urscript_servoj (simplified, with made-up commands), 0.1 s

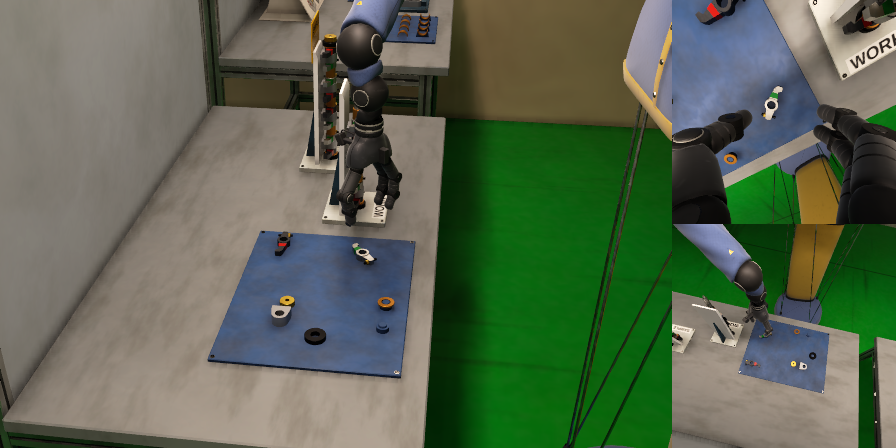R joints 85 45 -124 109 -55 -15 -77, 618 -293 115, 0 0 -100, -68 -73 0, 85, tips 0 -54 177, 15 53 178, -15 53 178. Torso joints 900. Base. Camera 667 1321 1022, 1 -86 -51, -100 -1 0
servoj([1.4864, 0.7910, -2.1709, 1.8985, -0.9581, -0.2594, -1.3490])
rq_move(113)
set_thumb([0.000, -0.054, 0.177])
set_index([0.015, 0.053, 0.178])
set_middle([-0.015, 0.053, 0.178])
set_torso([0.900])
set_base([0.000, 0.000, 0.0000])

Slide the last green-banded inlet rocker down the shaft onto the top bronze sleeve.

servoj([1.4694, 0.7791, -2.1568, 1.8852, -0.9623, -0.2628, -1.6786])
set_thumb([0.000, -0.054, 0.176])
set_base([0.000, 0.000, -0.0004])
